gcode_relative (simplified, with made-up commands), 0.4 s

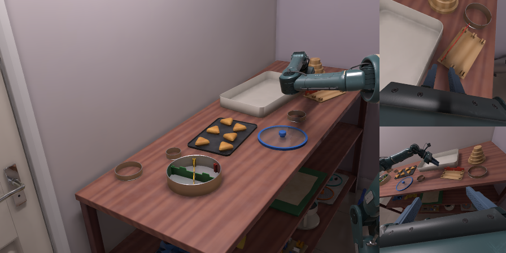R 444 -132 269, 32 83 -45, 91 -40 -9, 110. L 599 335 101, 53 -29 -80, -51 -86 -2, 28. Base. Camera -1384 842 864, 90 5 -44, 2 -100 -7

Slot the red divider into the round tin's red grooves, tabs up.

T2 G91 G1 X41.9 Y-37.0 Z-0.4 A-0.3 B1.1 C-16.5 S28.3
